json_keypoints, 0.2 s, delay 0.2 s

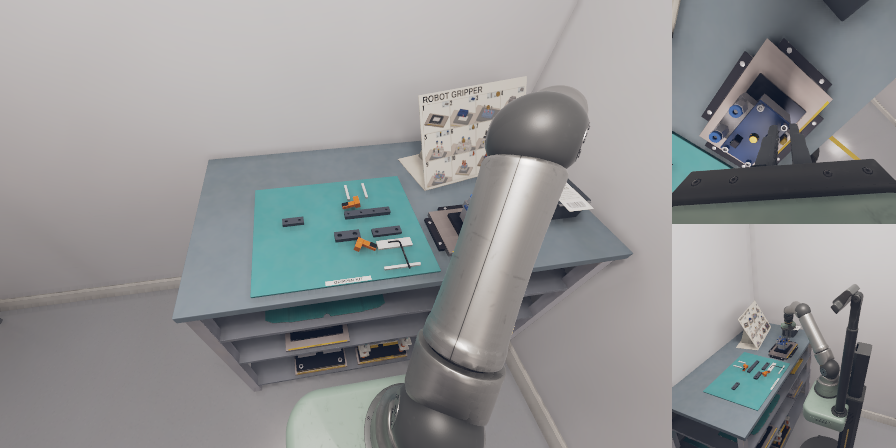R 473 -403 113, 0 0 -100, -70 -71 0, 14. Base. Head -9 49. Camera 10 138 660, 65 -10 -75, -15 -99 0
{"arm": {"points": [472.6, -402.6, 232.8, 485.0, -390.3, 112.8, 460.8, -414.8, 112.7]}, "base": [0.0, 0.0, 0.000], "head": [-0.152, 0.850]}

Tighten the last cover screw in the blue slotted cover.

{"arm": {"points": [472.3, -402.9, 233.1, 471.8, -385.4, 113.2, 473.5, -419.8, 113.1]}, "base": [0.0, 0.1, 0.000], "head": [-0.154, 0.849]}
